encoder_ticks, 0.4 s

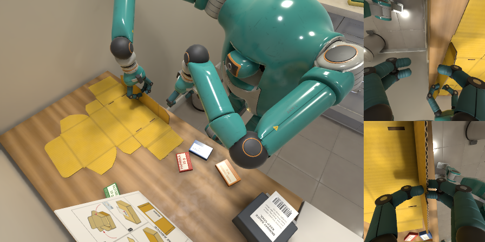R joints 118 71 -112 108 -71 63 40, 446 -235 47, -14 4 -99, -97 -19 13, 0, tips 0 -9 128, 12 7 130, -12 7 130. L joints 89 25 -60 117 -112 94 114, 350 -96 85, 9 -27 -96, 98 19 4, 48, tips 0 33 129, 12 -32 130, -12 -32 131. Torso joints 427. Base. Camera 645 347 655, -34 -49 -80, -83 56 1
3392,2861,773,3274,1238,2770,2501,0,0,-9,128,12,7,130,-12,7,130,3057,2328,1368,3376,771,3113,3347,48,0,33,129,12,-32,130,-12,-32,131,427,0,0,2048

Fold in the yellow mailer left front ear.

3385,2855,769,3269,1237,2767,2500,0,0,6,118,12,-8,122,-12,-7,122,3018,2341,1339,3318,728,3059,3279,48,0,33,129,12,-31,131,-12,-33,130,427,0,0,2048
